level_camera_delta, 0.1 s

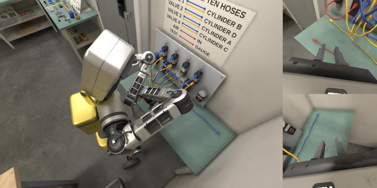R 122 797 357, 68 65 -35, -46 1 -89, 33. L -66 858 571, 22 61 76, 90 17 -40, 30. Base. Camera 986, -4 84 53, 100 5 0

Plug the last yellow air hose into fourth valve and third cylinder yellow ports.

R496544499499518499500 L487525513498488495500 B500500500
